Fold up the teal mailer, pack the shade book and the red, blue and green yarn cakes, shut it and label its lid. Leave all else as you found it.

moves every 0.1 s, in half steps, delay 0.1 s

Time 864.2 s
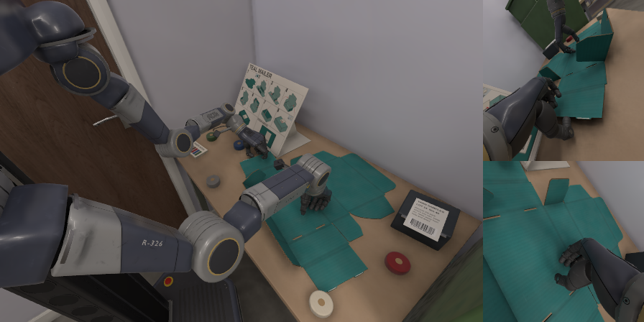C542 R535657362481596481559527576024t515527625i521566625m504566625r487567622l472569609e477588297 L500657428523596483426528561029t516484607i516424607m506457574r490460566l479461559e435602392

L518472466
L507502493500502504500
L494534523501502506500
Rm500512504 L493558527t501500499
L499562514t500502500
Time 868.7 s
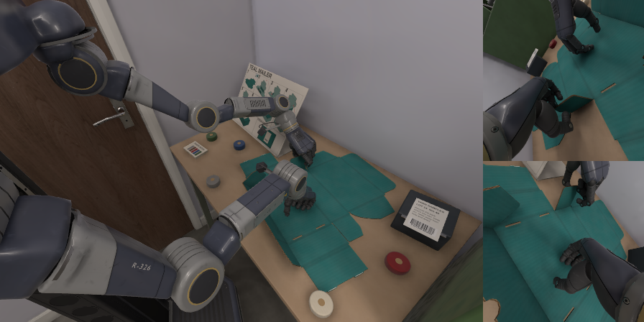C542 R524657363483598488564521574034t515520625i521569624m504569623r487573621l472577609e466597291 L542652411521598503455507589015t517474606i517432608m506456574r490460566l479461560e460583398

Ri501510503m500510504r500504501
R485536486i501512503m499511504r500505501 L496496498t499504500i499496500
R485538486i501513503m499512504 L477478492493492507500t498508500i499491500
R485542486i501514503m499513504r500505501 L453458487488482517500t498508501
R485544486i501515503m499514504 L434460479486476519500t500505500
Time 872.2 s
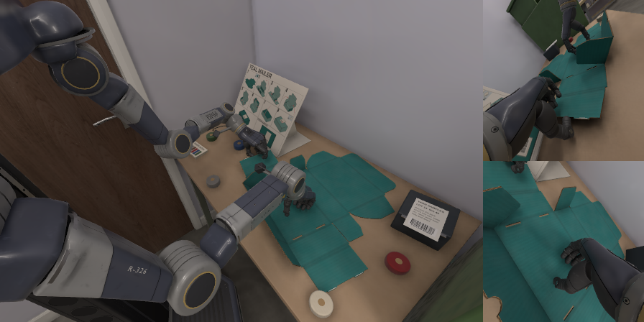C542 R523656362484598489564518574042t515519625i521580625m504574625r488575622l472577609e465598290 L500656427523596483426529561028t516483607i516423608m506456574r490460566l479461560e434602392

Ri503518500 L517478474507502511500
Ri502517500m499522503 L517480472509500511500
Ri502516501 L519482468509500513500
Ri502515501 L520486466507500511500
Ri502514501 L515494475503500506500
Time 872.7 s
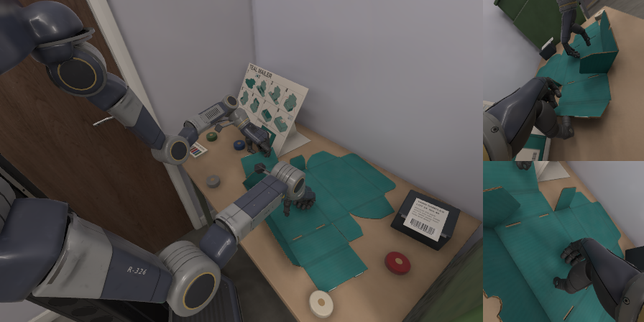C542 R523656362485598490564518575042t515519625i521579626m504575626r488575622l472577609e465598290 L502649422514599490424517563028t516482606i516423608m506456574r490460566l479461560e433603387

Rm500520502 L509500489
Ri502514500 Lt501500500
Ri502513500m500519502
Ri502513500 L504506500t501501501
Ri502512500m500518502 L494512519494500495500
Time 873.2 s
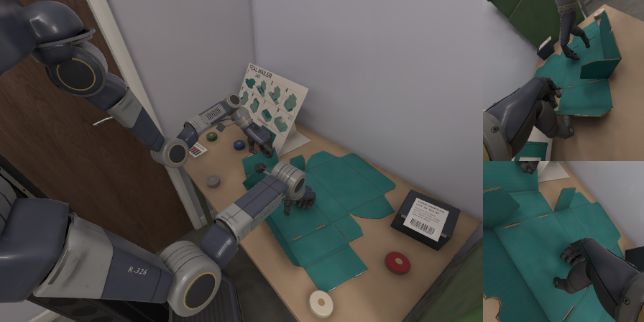C542 R524656363485598490564518575042t515519625i521578626m504576626r488575622l472577609e465598290 L503647419512599492424514563027t517482606i516423608m506456574r490460566l479461560e432604385

Ri502511500m500517503 L485520543489500491500
L485532545489500489500t500501500
Ri502510501 L490544535491500489500
Rm499517503 L493550525493500491500
Ri501510501 L496550518495500493500
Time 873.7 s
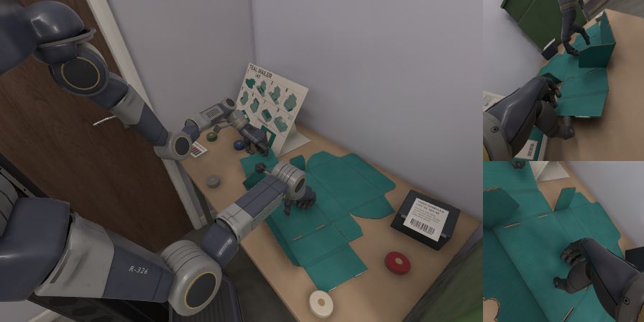C542 R524656363485598490564518575042t515519625i521577625m504575625r488575622l472577609e466598290 L500655428520597484426526562029t517483607i516423608m506456574r490460566l479461560e435601393

Ri501509501 L499534510t499500500
Rm499517503
L504504500500500500500
Ri501508501m500516503
hold
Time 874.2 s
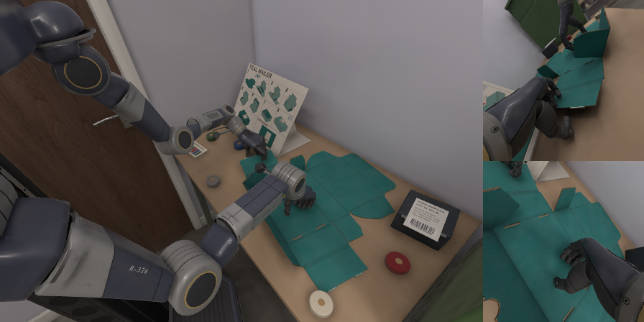C542 R524656363485598490564518575041t515519625i521577625m504575625r488575622l472577609e466598290 L499660430523596482427529561029t516483607i516423608m506456574r490460566l479461560e435601395

Ri501507501
L508502485
Ri501507501 L513500469498500498500e499508474
R483548486i501506501m500516504 L516490465e497508470
L515478471500500502500
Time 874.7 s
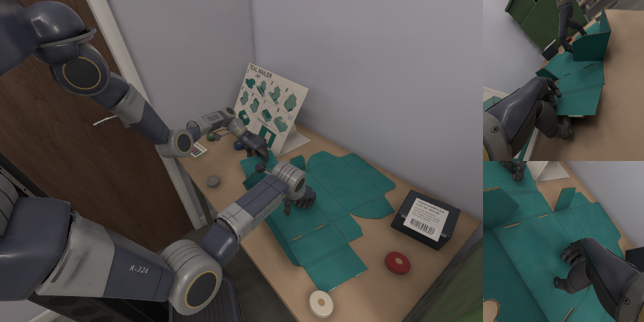C542 R524657363485598490564518575041t515519625i521576625m504575625r488575622l472577609e466598290 L501660425524595481427531561029t516483607i516423608m506456574r490460566l479461560e435601392

L513466475503500506500
L513456473507500509500
Ri501506502m500517504 L515448469509498511500
L518446464511500513500
L521448454511500513500t501499500
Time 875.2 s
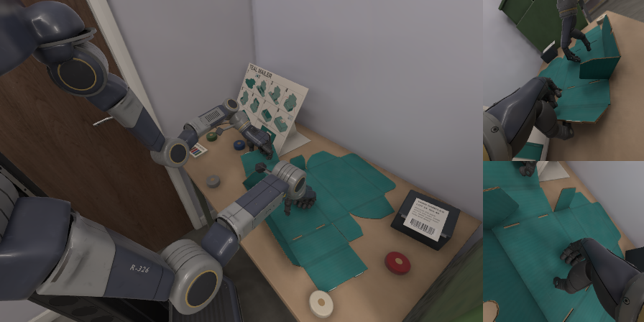C542 R524656363485598489564518575040t515519625i521575625m504574625r488575622l472577609e466598290 L504648418517598487425521562029t516484607i516423608m506456574r490460566l479461560e432604385

L526450446509500513500
Ri501506501m500518503 L531456439507500511500
L535464435505500507500t501499499
Ri501505501 L542478430502500504500
L546492428t503496498
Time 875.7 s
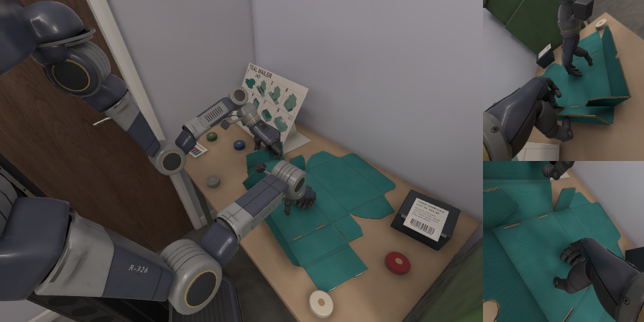C542 R524656363485598490564518574041t515519625i521576626m504575625r488575622l472577609e466598290 L510635403508600496424509564032t513486608i516423608m506456574r490459567l479461560e431604380

L550504427t505494498
Ri501503501 L551516433t505494497
Ri501502501m500515503 L539518458t503494497
Ri501502501 L523508490496498500500r499501501
Ri501502501 L525496533496504500500t500493496
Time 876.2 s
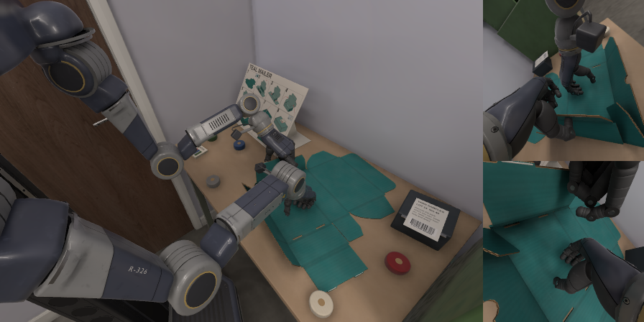C542 R524656363485598490564518575041t515519625i521576626m504575625r488575622l472577609e466598290 L518634386507600496424507565032t518486609i516423608m506456574r490459566l479461560e432604376

L535490570496510500500t500492495r499502500
Ri501501500 L539494587498514500500r500502500
Rm500515503 L539500589498518502500t498497498i500503500r500501500
Ri500501501 L541510587498520502500t498502501i501505500
Ri500501501 L546516577500520500500t498504502r500499500
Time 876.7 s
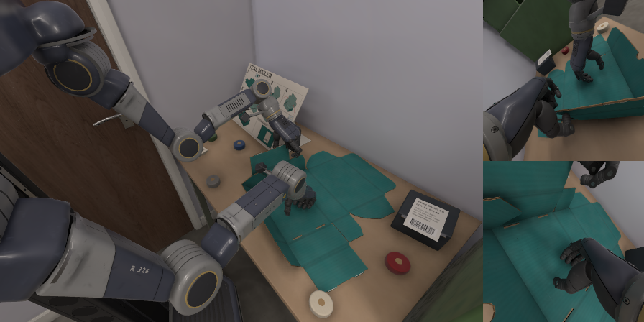C542 R524657363485598490564518575040t515519625i521575625m504574625r488575622l472577609e466598290 L526633405506600494433508574023t517479605i516425608m506456574r490461566l479461560e446597385

Rm500517504 L552528542507518493500i501505500
L558542504511516487500t500498500i500502499
Rm500518504 L548552487514516483500t501492499i501506498m500500498r500500498l500500498
L534554487514516483500t501495500i500502500m500500501r501500500l501500500
Rm500519504 L519556492510516485500m500500501r500500501
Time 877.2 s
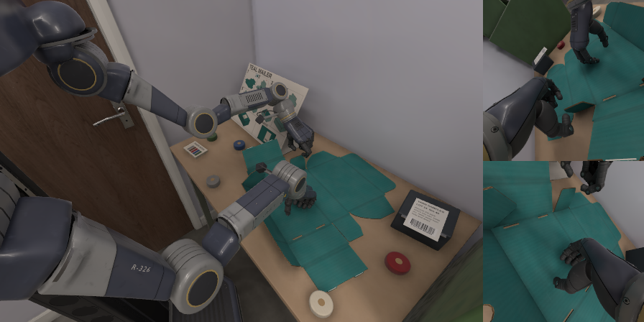C542 R524657363485598490564518575039t515519625i521574625m504573625r488575622l472577609e466598290 L539643411514599501448507585018t517477606i518432606m506456573r490460565l478461559e458586396

L510550497507514487500t500499500i500502500m500500501r500500501
L504534498505508492500t500493498i501508497m500500497r500499498l500500498
Ri500503502 Lt500500499i500501500m500500499r500499500l500500499
Rm500520504 Lt500500501i499496501m500500501r500500501l500500501
Lt500502501l500500501
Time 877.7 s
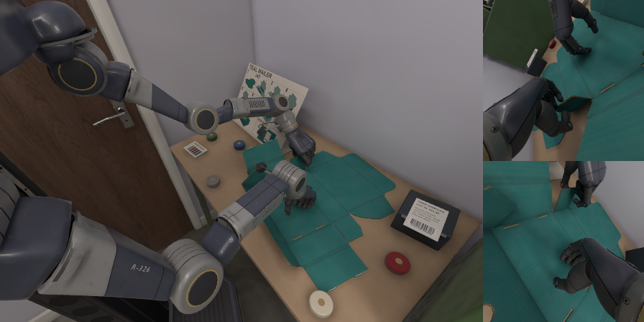C542 R524657363485598490564518575039t515519625i521574625m504573625r488575622l472577609e466598290 L541651411522598504456507589013t517474605i518436606m506457573r490459565l479461559e459584397

hold
Ri500503501
hold
L500502500
Rm501520504
Rm501520503
Ri500503500
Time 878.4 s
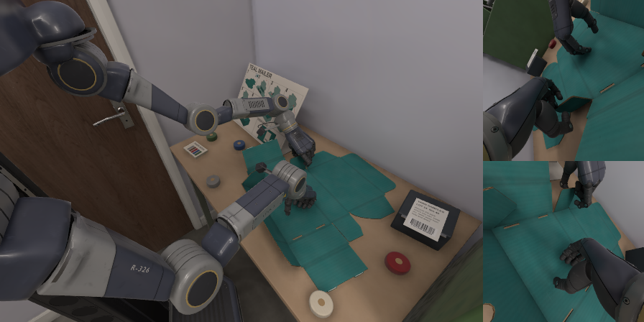C542 R524656363485598490564518575040t515519625i521574626m504574625r488575622l472577609e466598290 L541651411522597504455507589016t517475606i517431607m506457574r490460566l479461560e459584397

hold
L502502498t501493500i501507500
Rm500520504 L502506496t500495500i500501500
L502512496t501494498i501505498m500500498r500500498l500500498
Rm500521504 L504512496t500499500i500505500m500499500r500500499l501500500
L504508496t500501501i500504501m500500501r500500501
L502506498t499505501i500504501m500500501r500500501l500500501
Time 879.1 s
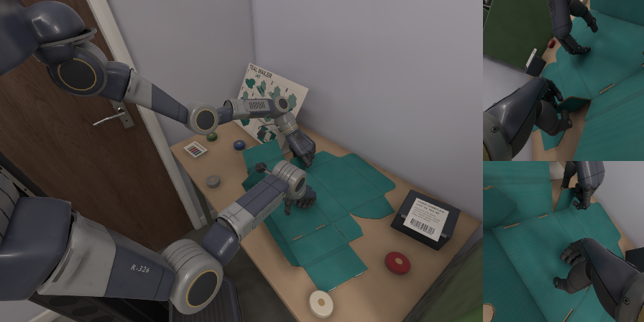C542 R524657363485598489564518575040t515519625i521575625m504574625r488575622l472577609e466598290 L541653410522598504455507589008t517469606i518438607m506456573r490460565l479461559e459584397

Lt500499499i500502499
Lt501490496i501508496m500500498r500500497l500500498
Lt502488495i502509495m500500497
Ri500502502 Lt502485494i502511494m500500497r500500497l501500497
Lt502486494m500500497r500500497l501499497
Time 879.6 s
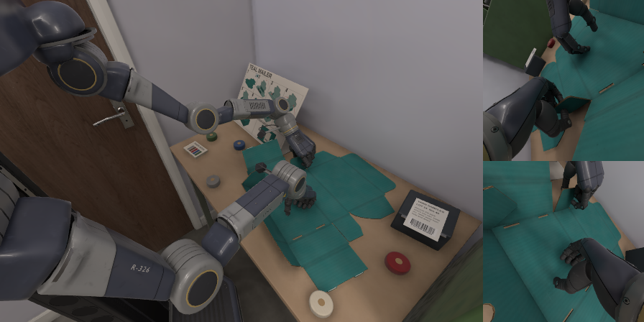C542 R524657363485598489564518575040t515519625i521574625m504574625r488575622l472577609e466598290 L541654410522598504455506589002t517467605i519445604m506455572r490460564l479461558e459584397

Lt502484493i501507498m500500497r500500497
Ri500503501 Lt502484493m500500497r500500497l500500498
Lt502485492i501506498m500500497r500500497l500500498
Lm500500497l500500498
Lm500500497r500499497l500499498
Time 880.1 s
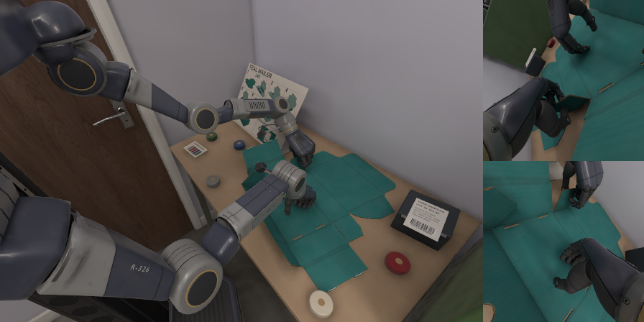C542 R524656363485598490564518575040t515519625i521574626m504575625r488575622l472577609e466598290 L541653410522598504455506589000t518465606i521451603m506453569r490460560l479460554e459584397

Rm501521504 L500500496500500498500l500499498
L493492493503500492500
L483484488503498488500m500501498r499499499l500499499
L471478485505498486500
L464478482508500483500r499499499e441554450
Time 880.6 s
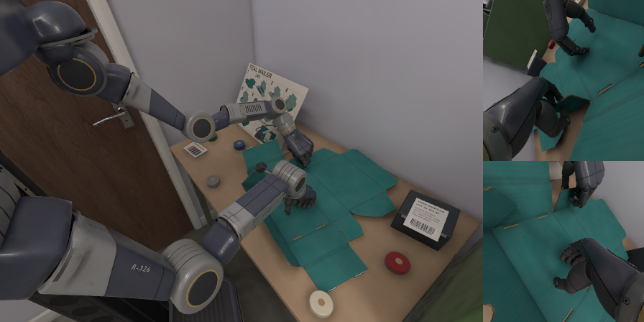C542 R524656363485598490564518575039t515519625i521574626m504574625r488575622l472577609e466598290 L540651409527596506455507589000t517465606i520450604m506452567r490459557l478459552e454590393

Ri500504500 L458482479508500481500t503482490i502510495r500498499
L454486477508498483500i502510494
L452494477508498483500t504481489
L452504479508498481500i502511492m500501499
Ri500504501m500521504 L452512479510500481500m500501499
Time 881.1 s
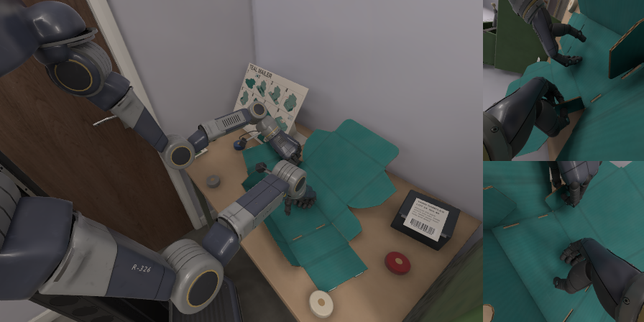C542 R524657363485598489564518575040t515519625i521574625m504574625r488575622l472577609e466598290 L530647405543589515455507589000t516464607i520450606m506452566r490457556l478458551e436603381

L458520483508500485500t504484489i503513490m500501498
Rm500521504 L469528489505498490500
L481536492503500494500
L490542497502500498500t504484490m500501498
L498540502
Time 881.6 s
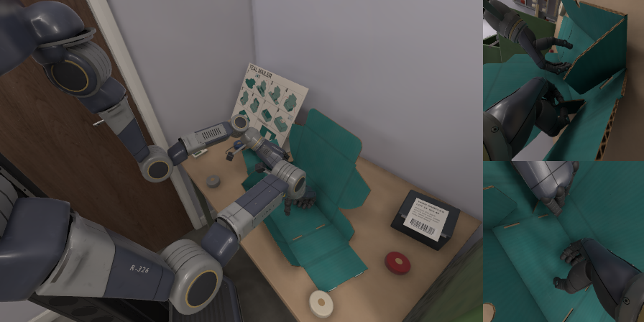C542 R524656363485598489564518575041t515519625i521575625m504576625r488575622l472577609e466598290 L521651401554581520456507589000t516463606i519449606m506454564r490457556l478458551e421607377

Rm500518504 L504532504i502511493
Ri500500501m500517504
Rm500516504
Ri500499500m500515504
R483530486t500505500i500494500m500500502r500495500l500495500
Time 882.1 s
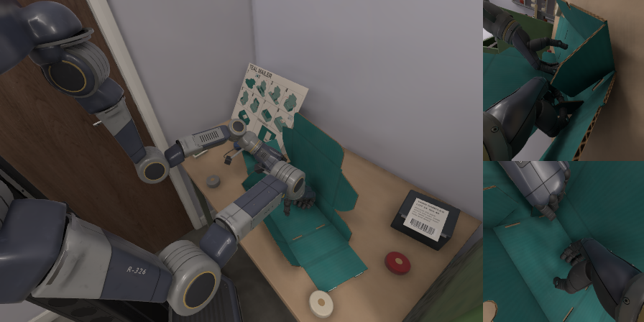C542 R524656363486598490564517575042t515519625i521577626m504577625r488575622l472577609e466598290 L520653401555581521455507589000t516463606i520449605m506453561r490457556l478458551e419608377

R481492486m500496501
R490460483493502509500t500505500i500494500m500490500r500495500l500495500 L507524507
R513442473502510498500t500504499i500496499m500498498
R525450456509518491500t501513497i500492498m500498498
R532470443513522487500t500501500i500499500m500496500
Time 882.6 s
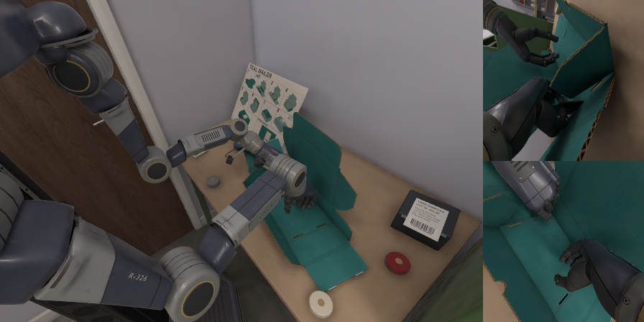C542 R523648358484598490568518571030t515526624i521569625m504574625r488569622l472571609e464600287 L521653401555581521456507589000t516463606i520449605m506453561r490457556l478458551e419608377

R539480436516524486500t500501500i500499500m500497500
R541484436516526484500t500506498i500496499m500496499
R541486438516526484500t500496501i500501500m500498500
R541486438516526484500
R541486440516526484500
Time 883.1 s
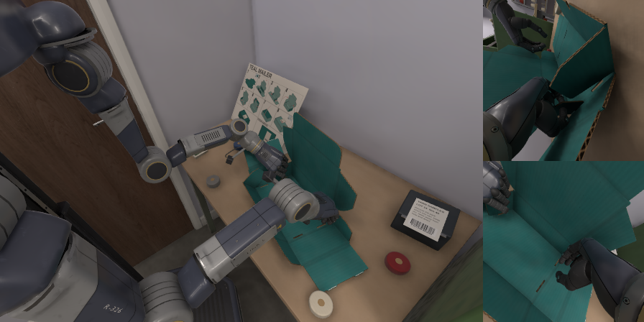C542 R535642341499600507584497554022t515530623i521566625m504569625r488569622l472571609e453605279 L521653401555581521455507589000t516463606i520449605m506453561r490457556l478458551e420608377

R544488442516526482500
R551492457516524482500
R563498478518520480500
R567510497518518480500
R557522508516516482500
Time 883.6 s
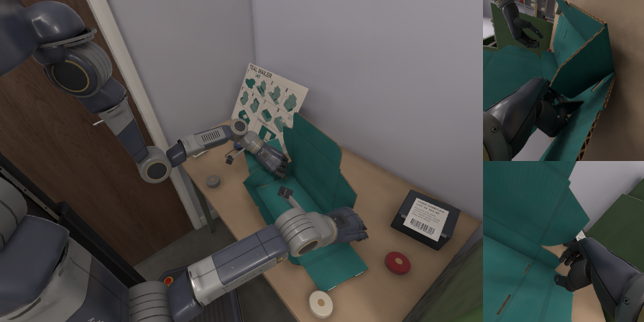C542 R550639330519596522591474532027t515526625i521568625m504569625r488569622l472571609e447607276 L521653401555581521455507589000t516463606i520449605m506453561r490457556l478458551e420608377

R539536514512510485500
R510550515
R483546512494500501500
R459524506483498510500
R448502501478494518500
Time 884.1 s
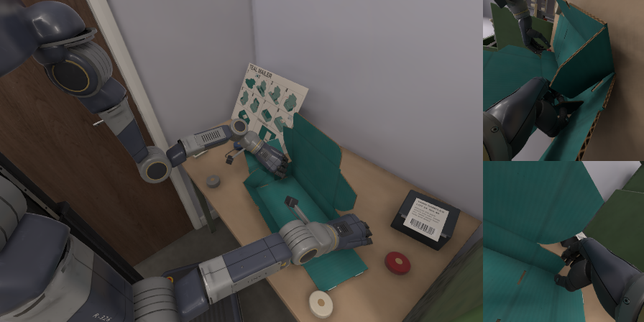C542 R554649333526593524591468526028t515526625i521568625m504569625r488569622l472571609e448606277 L521653401555581521455507589000t516463606i520449605m506453561r490457556l478458551e420608377

R450494499476488520500
R455496503476480520500
R459496510478476516500
R464496516481474512500 L498514502
R467498525481470508500 L498498500
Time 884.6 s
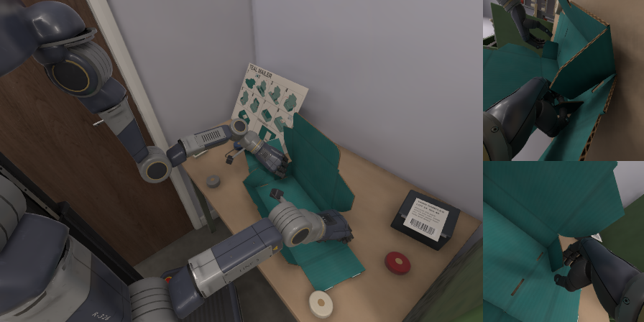C542 R541648333509599505589489545028t515526625i521570625m504569625r488569622l472571609e447607277 L521653401555581521455506589000t516463606i520449605m506453561r490457556l478458551e420608377

R468498535486470503500i500498500 L500492500
R469496547494472495500 L500502500
R472500553505480488500i501499500 L496510500
R482504554514496483500 L494512499
R495506550518508482500
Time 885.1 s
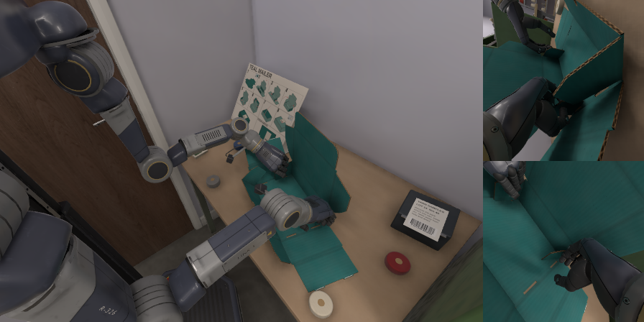C542 R533648344512599502576489564027t515525625i521567625m504569625r488569622l472571609e447607278 L521653401554581521455507589000t516463606i520449606m506454562r490457556l478458551e420608377

R504508543522516480500
R508508537522520480500i500501500
R511508533522520480500
R509504527518516484500m501501500
R503502514
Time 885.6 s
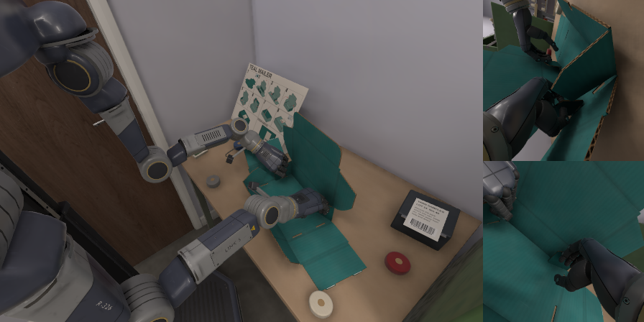C542 R536650355532593518581464547027t515525625i522568625m504568625r488569622l472571609e443607279 L521653401554581521455507589000t516463606i520449606m506454562r490457556l478458551e420608377

R495488489498500500500m501501501
R483462456485496504500 L496512500
R471444433479494508500m500501501 L496514500
R465438428477492512500 L496516500
R459450427475492511500m499500499 L496518500
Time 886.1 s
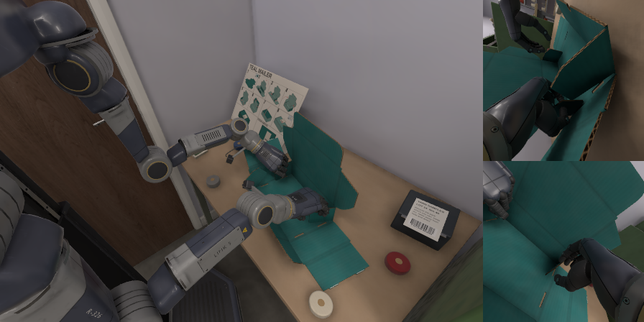C542 R531641346530595510581470551028t515525625i521568625m505569626r488569622l472571609e438608276 L521653402555581521455507589000t516463606i520449606m506454562r490457556l478458551e420607377

R449476426477492508500 L496522500t503484490i502512491m500501501
R439502427479494504500
R433522431482494502500 L496522500
R440538441484494500500
R456552459490496501500
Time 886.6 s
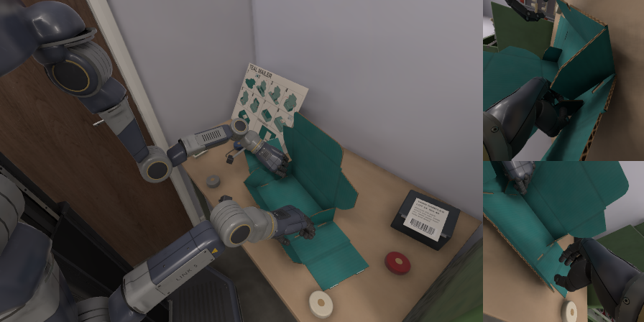C542 R516639326525596493578484560028t515525625i521568625m504569625r488569622l472571609e423608271 L521653402555581521455507589000t516463606i520449606m506454561r490457556l478458551e420607377

R478558478494496499500
R501552492496492500500
R520530504498484498500
R533496512501474494500
R535476516501468492500
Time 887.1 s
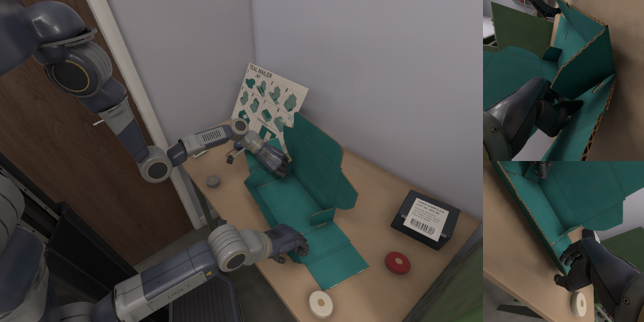C542 R514650322528596492571485569028t515525625i521568625m504569625r488569622l472571609e415607269 L522653402555581521455507589000t516463606i520449606m506454561r490457556l478458551e420607377

R528472521499464492500
R519474526501464490500
R513476530503464490500
R509478533505464492500
R504480541505464494500t500502499
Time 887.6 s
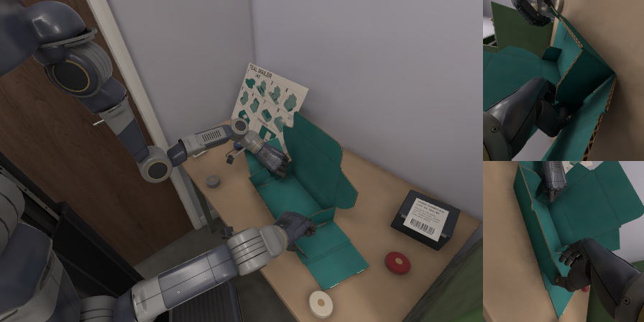C542 R521643329537593504543479588030t515524625i521568625m504569625r488569622l472571609e423608272 L522653402555581521455507589000t516463606i520449606m506454561r490457556l478458551e420607377

R497484548502464500500
R490490553497468508500t500504499
R484496555490470515500
R475508550484472518500t500505499
R478510538486480515500t499506499
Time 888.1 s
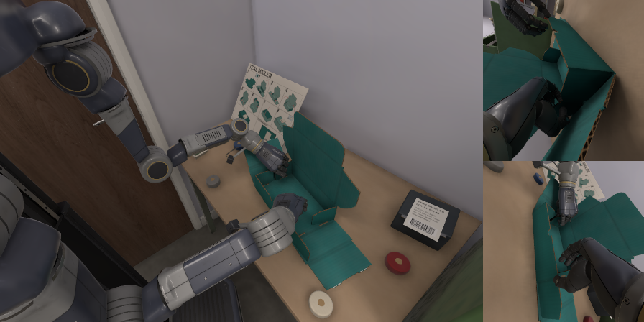C542 R518640342528595512515483598030t515523624i521568625m504569625r488569622l472571609e434608276 L522653402555581522455507589000t516463606i520449606m506454561r490457556l478458551e420607377

R488506519493490509500
Rt499502500
Rt500504499i500498500m500499500
Rt500507499i500497500m500498500
R493506507498496504500t500506499
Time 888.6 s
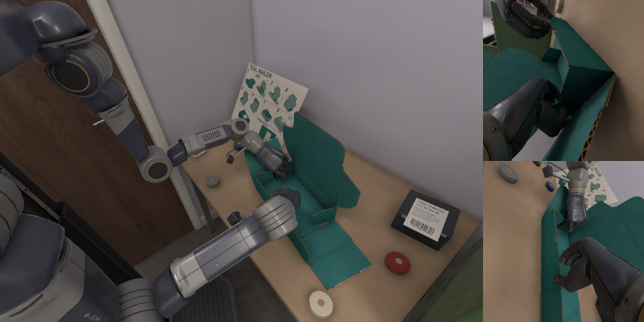C542 R515642346522597509509489599026t516526624i521568625m504568625r488569622l472571609e440608278 L522653402555581522455507589000t516463606i520449606m506454561r490457556l478458551e420607377

R478516520489484511500t500504500
R465524528482476516500t499502500i500499500
R455532527480474518500t498501500i500501500m500501500
R460530520484478516500
R475520511491488509500t495504499i501503500
